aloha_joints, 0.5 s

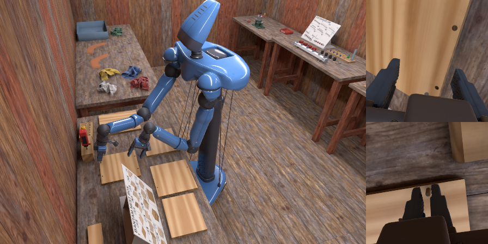R joints -18 46 59 -7 -92 29, 708 -43 61, 25 -5 -97, -20 -98 0, 14. L joints -23 7 123 -5 -102 -81, 505 61 81, 46 -10 -88, -86 18 -47, 75. Torso joints 556. Base. Camera 887 1315 1300, -41 -69 -60, -87 50 2
[-0.394, 0.117, 2.143, -0.091, -1.774, -1.422, 0.80, -0.312, 0.796, 1.032, -0.127, -1.603, 0.499, 0.15, 0.556, 0.000, 0.000, 0.000]

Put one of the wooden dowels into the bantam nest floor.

[-0.394, 0.117, 2.143, -0.091, -1.774, -1.421, 0.80, -0.312, 0.796, 1.030, -0.127, -1.601, 0.499, 0.00, 0.556, 0.000, 0.000, 0.000]
